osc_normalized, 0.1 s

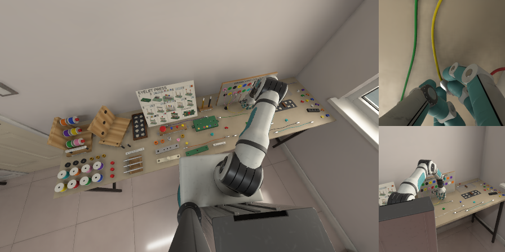R 640 -366 34, 1 -2 -100, 82 -57 2, 24, tips 0 28 100, 15 -5 147, 10 12 146, -12 12 147, -16 -5 147. Base. Camera 9 179 917, 48 -4 -88, -8 -100 0

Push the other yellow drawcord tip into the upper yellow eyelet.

[-0.008, 0.007, 0.121, -0.003, -0.017, 0.028, 0.88, 0.000, 0.000, 0.000, 0.000, 0.000, 0.000, 0.000, 0.000, 0.000, 0.000, 0.000, 0.000, 0.000, 0.000, 0.000, 0.000, 0.000, 0.000]
